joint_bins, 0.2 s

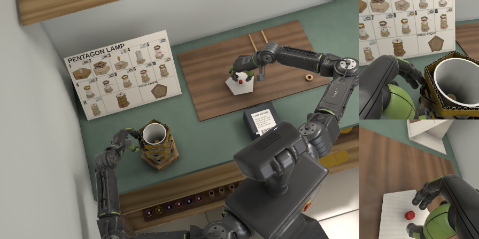R joints 55 77 -69 95 91 -42 -17, 483 -395 59, 0 -1 -100, 87 49 0, 30, tips 15 24 125, 24 70 125, 6 70 126, -10 40 66, -22 39 60. L joints 77 47 -80 85 108 -47 13, 551 119 155, -25 -52 -82, -90 43 1, 38, tips 15 -20 124, 24 -73 126, 6 -73 125, -10 -40 66, -22 -39 60. Torso joints 386. Base. Camera -182 429 1740, 38 -27 -88, -71 -70 -9

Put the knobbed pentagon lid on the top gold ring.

135 128 120 128 129 130 129 81 128 128 128 128 128 128 128 128 128 128 128 128 128 128 128 128 128 128 128 128 128 128 101 128 128 128 128 128 128 128 128 128 128 128 128 128 128 128 128 128 128 128
